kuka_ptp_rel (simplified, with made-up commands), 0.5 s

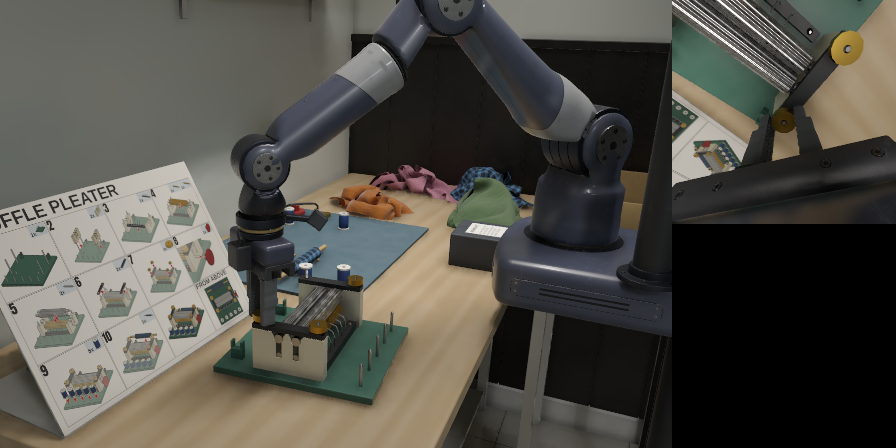R joints -46 60 65 0 55 166, 448 405 104, 0 0 -100, -86 50 0, 25. Torso joints 578. Base. Camera 5 1119 510, 40 -87 -31, -91 -42 2

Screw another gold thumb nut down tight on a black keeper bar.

PTP_REL {A1 0.02, A2 0.11, A3 -0.24, A4 0.05, A5 0.33, A6 -29.18}
GRIP(40.3)
